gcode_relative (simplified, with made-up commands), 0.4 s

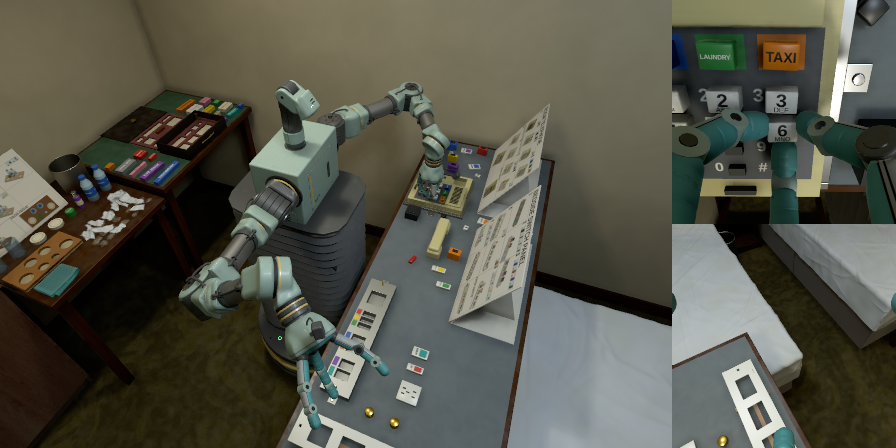R 484 -684 437, 76 -43 -49, -64 -63 -44, 142, tips 0 -82 147, 71 41 147, -71 41 147. L 400 304 48, 0 0 -100, 50 -87 0, 14, tips 0 17 148, 16 -10 147, -9 -5 145. Base. Camera 640 -960 1182, -32 62 -71, 91 41 -6

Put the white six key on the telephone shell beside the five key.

T2 G91 G1 X0.0 Y0.0 Z0.0 A0.0 B0.0 C0.0 S28.4
T2 M100 (thumb) 0.0 9.5 -0.5
T2 M100 (index) 8.4 -4.0 -0.4
T2 M100 (middle) -10.0 -4.7 0.0
